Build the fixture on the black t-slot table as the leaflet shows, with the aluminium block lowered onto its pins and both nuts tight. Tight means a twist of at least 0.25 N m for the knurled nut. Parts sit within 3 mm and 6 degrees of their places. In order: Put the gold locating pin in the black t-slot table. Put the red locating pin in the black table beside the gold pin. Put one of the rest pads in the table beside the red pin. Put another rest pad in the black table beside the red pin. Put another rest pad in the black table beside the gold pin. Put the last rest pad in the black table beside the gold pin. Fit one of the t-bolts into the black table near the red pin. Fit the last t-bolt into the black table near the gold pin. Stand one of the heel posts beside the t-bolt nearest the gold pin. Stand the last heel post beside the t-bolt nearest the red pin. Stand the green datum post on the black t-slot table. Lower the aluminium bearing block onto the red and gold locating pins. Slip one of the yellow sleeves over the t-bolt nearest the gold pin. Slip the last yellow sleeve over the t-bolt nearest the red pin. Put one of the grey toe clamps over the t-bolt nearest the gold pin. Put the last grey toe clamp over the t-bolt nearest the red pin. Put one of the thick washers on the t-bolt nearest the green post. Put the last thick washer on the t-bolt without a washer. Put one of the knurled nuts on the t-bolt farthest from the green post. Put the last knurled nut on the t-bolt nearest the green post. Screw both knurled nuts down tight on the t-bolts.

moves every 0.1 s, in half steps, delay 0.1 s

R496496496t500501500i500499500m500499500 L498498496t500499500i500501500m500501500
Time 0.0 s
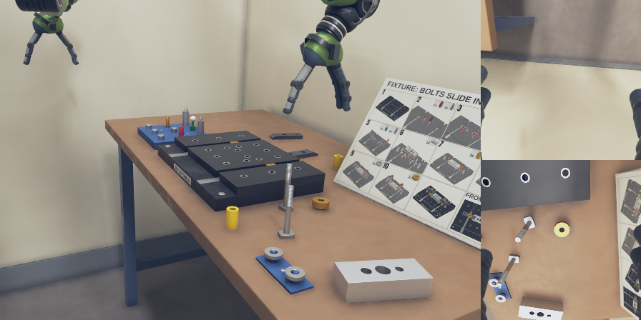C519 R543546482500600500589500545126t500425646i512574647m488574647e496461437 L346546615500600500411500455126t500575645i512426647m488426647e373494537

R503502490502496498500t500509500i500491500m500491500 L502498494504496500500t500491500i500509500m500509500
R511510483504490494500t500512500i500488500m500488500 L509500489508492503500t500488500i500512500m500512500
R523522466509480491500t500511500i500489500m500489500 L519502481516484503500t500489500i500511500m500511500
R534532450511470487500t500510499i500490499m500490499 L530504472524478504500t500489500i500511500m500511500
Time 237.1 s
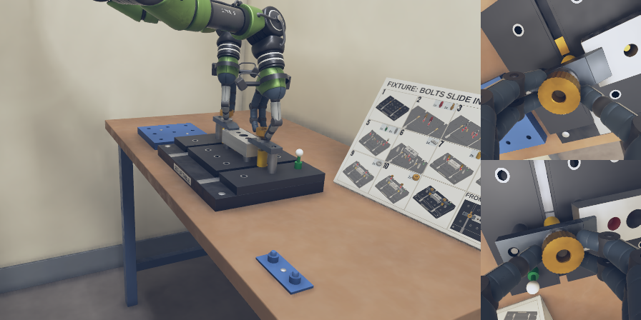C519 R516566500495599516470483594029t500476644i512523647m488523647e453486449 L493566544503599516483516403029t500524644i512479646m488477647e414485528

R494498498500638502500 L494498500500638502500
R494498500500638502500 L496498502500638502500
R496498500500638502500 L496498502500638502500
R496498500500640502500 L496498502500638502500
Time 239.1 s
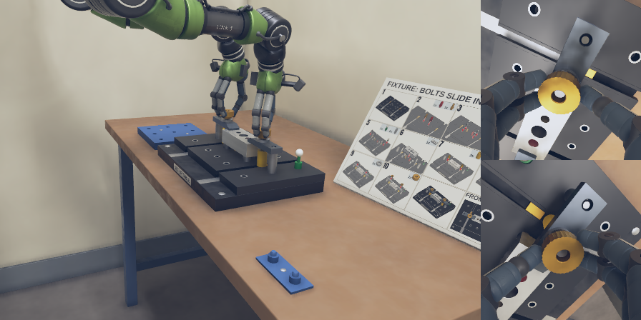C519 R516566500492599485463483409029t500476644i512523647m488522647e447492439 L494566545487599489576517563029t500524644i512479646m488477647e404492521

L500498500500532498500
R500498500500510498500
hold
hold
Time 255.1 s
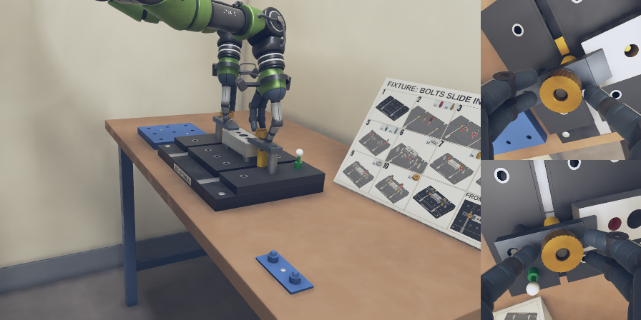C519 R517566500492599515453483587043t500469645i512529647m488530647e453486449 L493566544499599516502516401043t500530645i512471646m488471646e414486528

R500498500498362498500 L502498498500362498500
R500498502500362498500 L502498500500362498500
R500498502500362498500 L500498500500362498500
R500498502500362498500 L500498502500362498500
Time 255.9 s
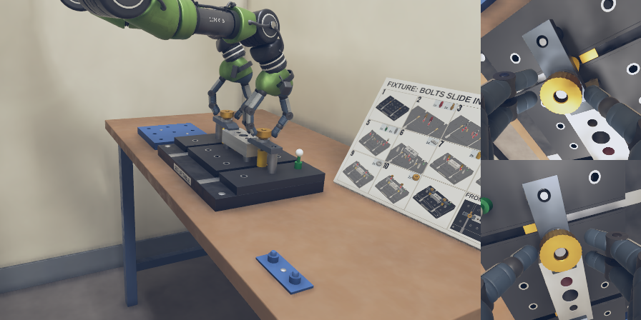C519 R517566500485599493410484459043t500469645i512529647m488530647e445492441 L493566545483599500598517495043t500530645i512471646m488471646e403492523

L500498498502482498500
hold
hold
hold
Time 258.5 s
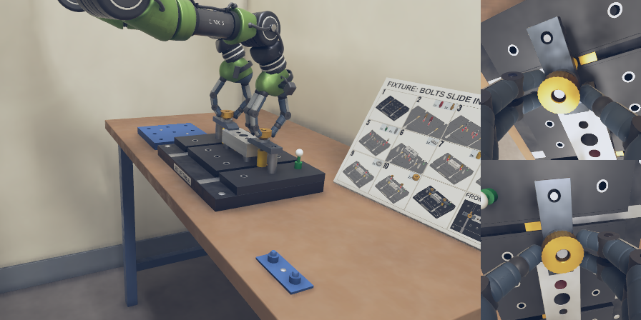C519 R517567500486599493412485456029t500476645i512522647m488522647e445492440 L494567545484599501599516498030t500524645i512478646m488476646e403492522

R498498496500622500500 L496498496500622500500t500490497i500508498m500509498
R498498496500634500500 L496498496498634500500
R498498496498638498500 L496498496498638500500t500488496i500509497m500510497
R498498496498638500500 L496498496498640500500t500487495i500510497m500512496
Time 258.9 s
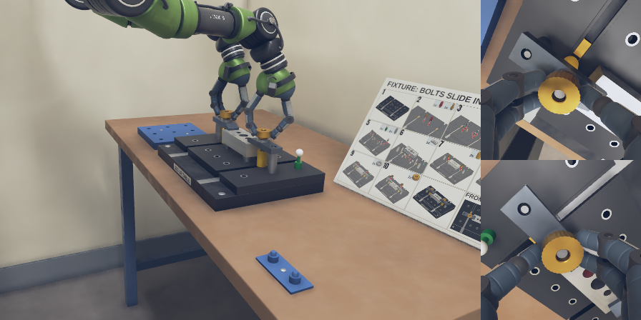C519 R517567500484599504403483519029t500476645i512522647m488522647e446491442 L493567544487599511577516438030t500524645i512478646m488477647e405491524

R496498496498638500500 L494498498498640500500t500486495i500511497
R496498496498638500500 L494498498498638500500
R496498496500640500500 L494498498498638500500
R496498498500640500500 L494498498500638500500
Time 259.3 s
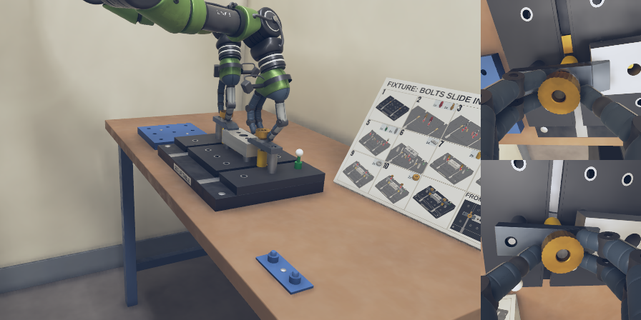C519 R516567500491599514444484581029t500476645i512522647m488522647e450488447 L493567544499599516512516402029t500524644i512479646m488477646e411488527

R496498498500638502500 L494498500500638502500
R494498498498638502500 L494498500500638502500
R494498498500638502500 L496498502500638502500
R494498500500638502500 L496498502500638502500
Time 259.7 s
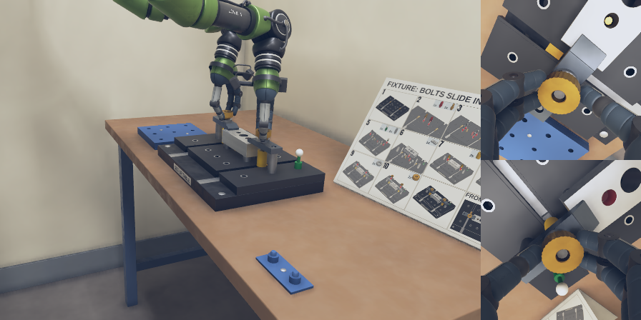C519 R516567500503599516517484597029t500476645i512522647m488522647e456484451 L493567544510599513440516422029t500524644i512479646m488477646e417483528

R494498500500638502500 L496498502500638502500
R496498500500638502500 L496498502500638502500
R496498502500638502500 L496498502500638500500
R496498502500638502500 L498498502500638500500
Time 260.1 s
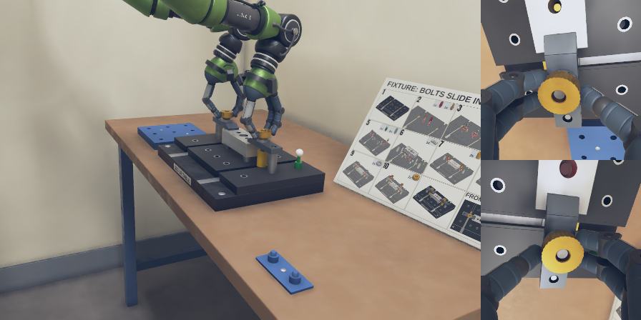C519 R516567500513599510580484558029t500476645i512522647m488522647e459482452 L493567545516599502402516485029t500524644i512479646m488477646e421481527

R496498502500638500500 L498498502502638500500
R498498502500640500500 L498498502502640500500
R498498500502640500500 L498498502502640500500
R500498502502640500500 L500498502502640500500
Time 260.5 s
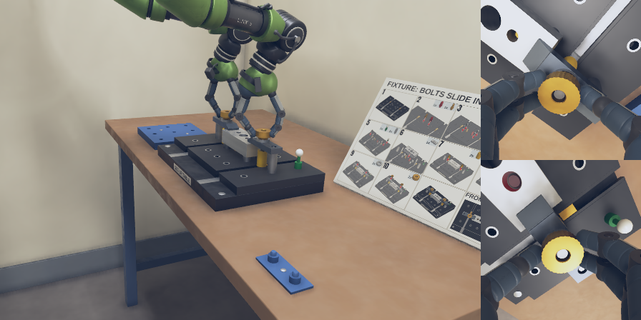C519 R516567500516599497598484486029t500476645i512522647m488522647e459483448 L493567545513599490420517558029t500524644i512479646m488477646e419483524

R500498502502638500500 L500498502502638500500
R500498502502638500500 L500498500502638500500
R502498500502638500500 L500498500502638500500
R500498500502638500500 L500498500502638498500
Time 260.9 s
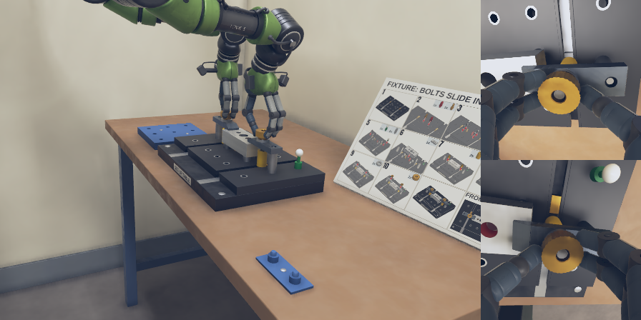C519 R516567501509599487560484422029t500476645i512522647m488522647e455487444 L493567545502599484483517597029t500524644i512479646m488477646e413487522

R502498498500638498500 L500498500502638498500
R502498498500638498500 L500498498500638498500
R502498498500636498500 L500498498500636498500
R502498498500632498500 L502498498500632498500
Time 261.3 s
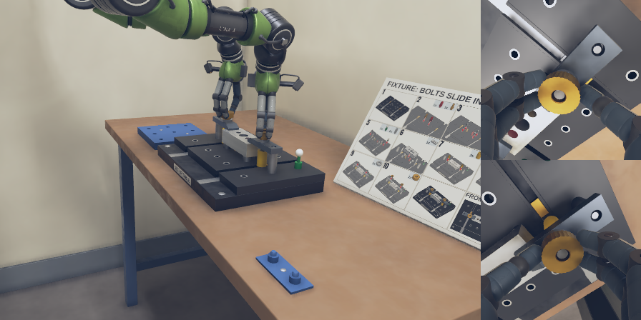C519 R516567500497599484489484402029t500476645i512522647m488522647e449491440 L493567545490599486556517581029t500524644i512479646m488477646e406491521

R500498500500608498500 L502498498500606498500
R500498500500568498500 L502498498502568498500
hold
R498498498500510498500 L498498500
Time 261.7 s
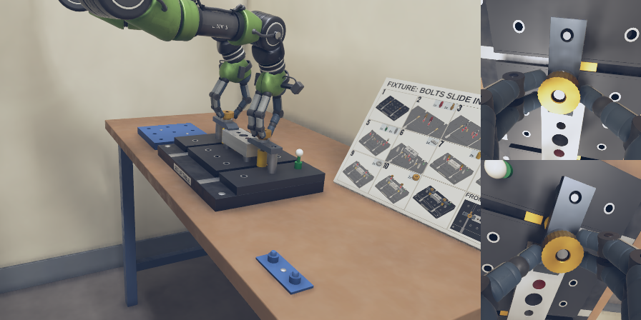C519 R517567501490599488438484423029t500476645i512522647m488522647e446492439 L494567545485599494590516540029t500524644i512479646m488477646e403492522

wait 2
Rt500511497i500490497m500490497 Lt500490498i500508498m500509498
Rt500504499i500497499m500496499 Lt500497499i500503499m500503499
Rt500499500i500501500m500501500 Lt500501500i500499500m500499500
Rt500498500i500502500m500502500 Lt500502500i500498500m500498500
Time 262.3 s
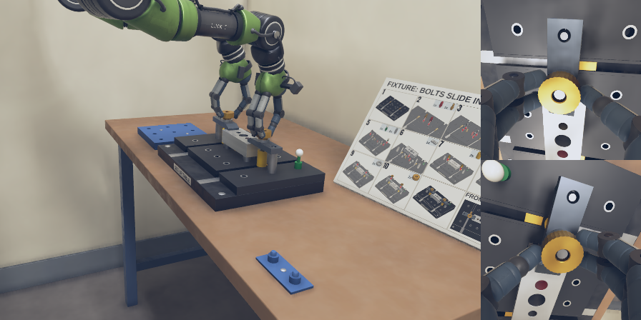C519 R517567500490599489437485424031t500474645i512523647m488523647e445492439 L494567545485599494591516538031t500525645i512478646m488476646e403492522

Rt500497500i500503500m500503500 Lt500503500i500497500m500497500
Rt500496500i500504500m500504500 Lt500503500i500496500m500496500
Rt500495500i500505500m500506500
Rt500498500 Lt500501500i500496500m500497500
R498498500 Lt500501500
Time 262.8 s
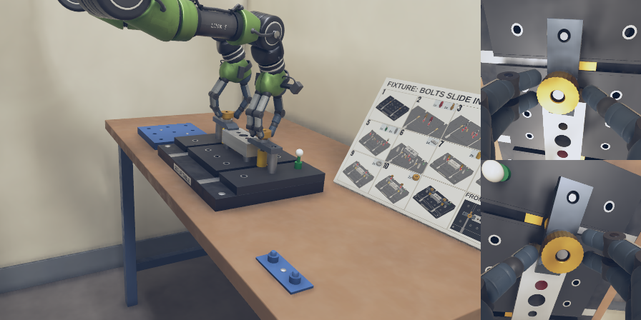C519 R517567500490599489437485424042t500469645i512528647m488528647e446492439 L494567545485599494591516538039t500529645i512474646m488472647e403492522

hold
R498498500500496500500 L498498498500496500500t500501500
R498498500500472500500 L496498500498474500500i500499500
R496498500500444500500 L496498500498446500500t500501500
R494498500500408500500 L496498502500412500500
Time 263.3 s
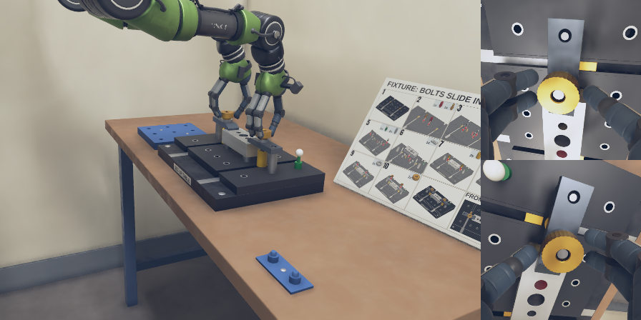C519 R517567501490599488439485422043t500469645i512529647m488530647e446492439 L494567545486599494590516541042t500530645i512471646m488471647e403492522

R494500500500380500500 L496498502500388500500
R494498500500364500500 L496498502502372500500
R496498500502356500500m500499500 L496498502502364500500
R496498500502354500500 L498498502502362500500
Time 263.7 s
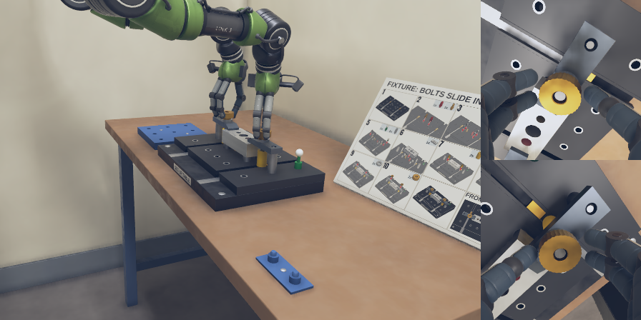C519 R516567500499599484492484402043t500469645i512529647m488530647e448491440 L493567545491599486555517582042t500530645i512471646m488471647e405491521

R496498500502352500500 L496498502502360500500
R496496500502354500500 L496498500502362500500
R494496498500354500500 L494498500502362500500
R494498496500354502500 L494498498502362502500
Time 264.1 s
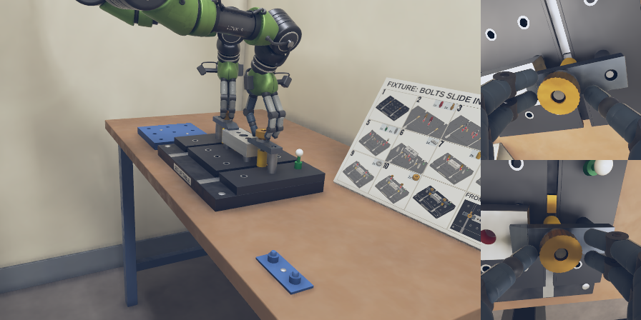C519 R516567500511599488566484427043t500469645i512529647m488529647e454488443 L493567545503599484483516597042t500530645i512471646m488471647e411488521

R496498496500354502500 L494496498500362502500
R496498496500354502500 L494496498500362502500
R496498496498354500500 L494498498500362502500
R496496496498354500500 L496498498500362502500
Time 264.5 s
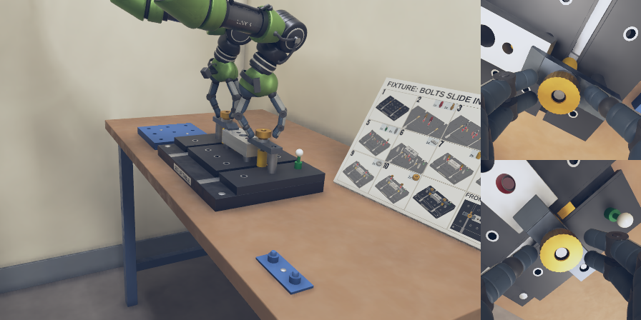C519 R516567500516599499598484488043t500469645i512529647m488529647e459483448 L493567545512599489426516565042t500530645i512471646m488471647e418484523

R498496496498354500500 L496498496500362502500
R500496496498354500500 L496496496500362500500
R498498496498354500500 L496496496500362500500
R498498496498354500500 L498498496500362500500
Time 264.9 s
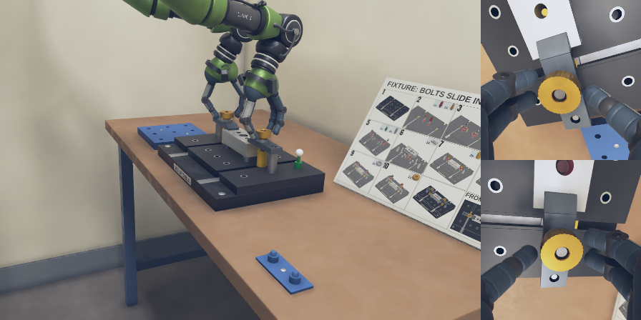C519 R516567500512599512569483570043t500469645i512529647m488529647e459482451 L493567545516599503402516485042t500530645i512471646m488471647e421481526

R498498498498354500500 L498498496498362500500
R500498498498358500500 L498498496498362500500
R500498498498368498500 L498498496498362500500
R500498498498406498500 L500498498498362500500
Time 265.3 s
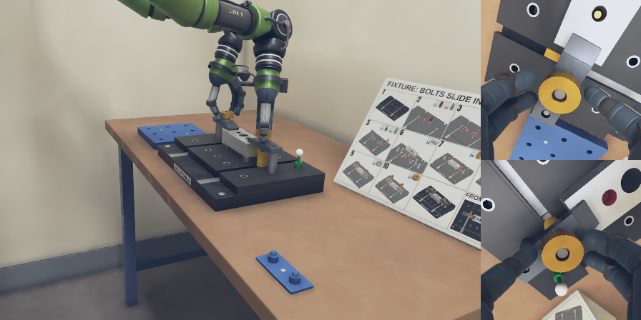C519 R516567500499599517497483599043t500469645i512529647m488529647e455484451 L493567544510599513440516422043t500530645i512471646m488471647e418483528

L500498498498362500500
L502498498500362500500
L502498498500362500500
L502498500500362498500
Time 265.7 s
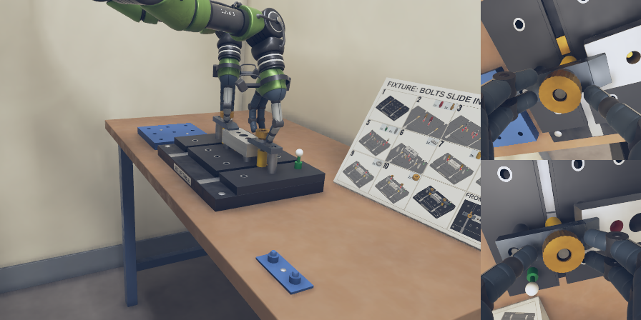C519 R516567499493599514458484589043t500469645i512529647m488529647e452486449 L493567544498599516511516402043t500530645i512471646m488471647e412486527

R498498498500500500500 L500498500500362498500
L500498500500362498500
L500498500500362498500
L500498500500366498500
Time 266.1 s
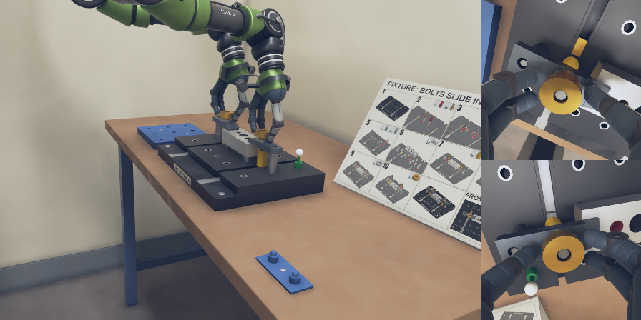C519 R517567499493599514457484589043t500469645i512529647m488529647e452486449 L493567545487599510577517438043t500530645i512471646m488471647e406490525

L500498500500376498500
L502498500500412496500
hold
hold
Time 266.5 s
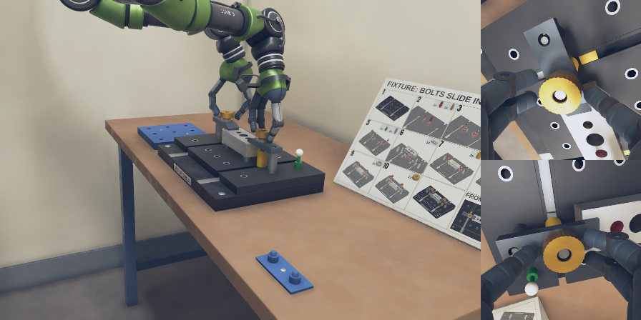C519 R516567499493599514457484589043t500469645i512529647m488529647e452486449 L494567545484599499599516501043t500530645i512471646m488471647e403492523

hold
hold
hold
Rt500505501i500495500m500494500 Lt500496500i500504500m500505500
Rt500505501
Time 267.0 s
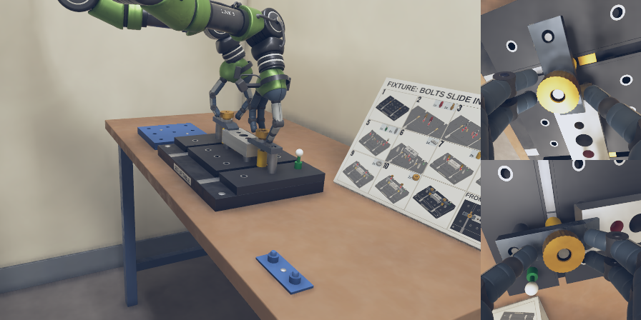C519 R517567499493599514457484589043t500469645i512529647m488529647e452486449 L494567545485599498598515509043t500530645i512471646m488471647e403492522

Rt500505500i500495500m500494500 Li500504500m500505500
Rt500506500i500495500m500494500 Lt500496500i500504500m500505500
Rt500506500i500495500m500499500 Li500504500m500505500
Rt500502500i500499500m500498499 Lt500496500i500504500m500502500
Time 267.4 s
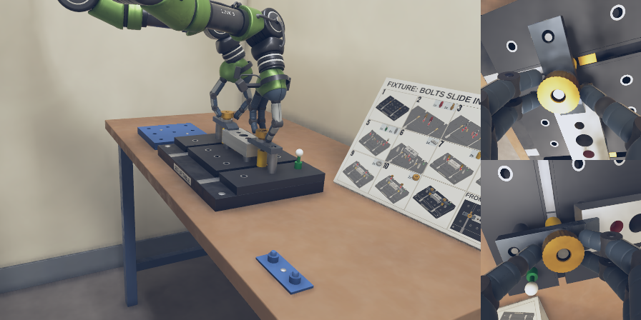C519 R517567499493599514457484589033t500475646i512524647m488524647e452486449 L494567545485599498598515508034t500526645i512475646m488476647e403492522

Rt500507497i500495498m500493497 Lt500498500i500502500m500502499
Rt500511495i500492497m500489496 Lt500492498i500506499m500507498
Rt500512496i500491497m500489497 Lt500487496i500510497m500511497
Lt500486495i500511496m500512496
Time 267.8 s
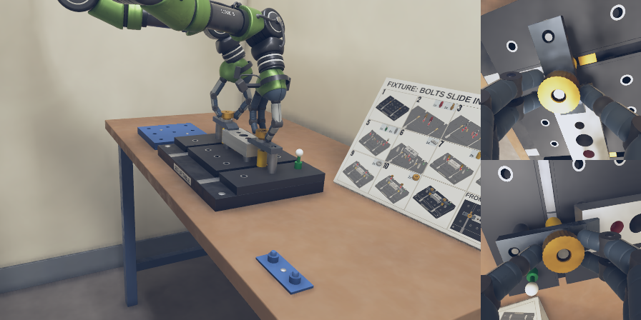C519 R516567499493599514457484589031t500476646i512523647m488524647e452486449 L494567545485599498598515508032t500525645i512476647m488477647e403492522

Rt500511497 Lt500485495i500512496m500513496
hold
R498498498500514500500 L496498498500514500500
R496498498500538500500 L496498498500540500500
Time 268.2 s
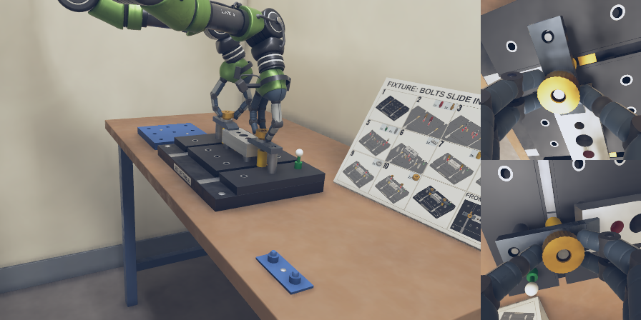C519 R517567499493599514457484589030t500476645i512523646m488524647e452486449 L494567545485599498598515508029t500524645i512477646m488478646e403492522

R496498498500570500500 L496498498500574502500
R494498500500600500500 L496498496500606502500
R494498500500620500500 L496498496500630500500
R494498500500630500500 L496498496500642500500
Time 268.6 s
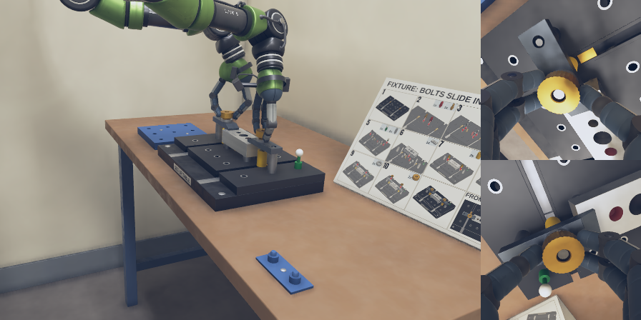C519 R516567500498599516486484598030t500476645i512523646m488524647e454485451 L494567545484599504596516477029t500524645i512477646m488478646e403492523

R494498498500634502500t500512496i500491498m500488497 L496498496498646500500
R494498500500636502500t500514495i500490497 L494498496498646500500
R494498500502636502500t500515495i500489497m500486496 L494496496498648500500
R494498502500636502500 L494496498498648500500
